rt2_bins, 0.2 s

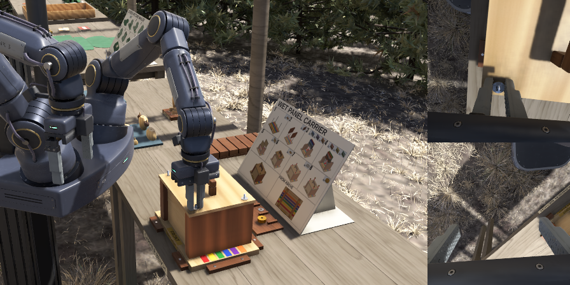R 269 -372 1141, 0 0 -100, 0 100 0, 110. L 463 -142 952, 0 0 -100, 73 69 0, 16. Base. Camera 800 -1221 1629, -24 88 -41, 96 27 2

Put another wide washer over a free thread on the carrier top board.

0 128 128 128 128 128 128 0 127 128 126 128 128 128 255 128 128 128
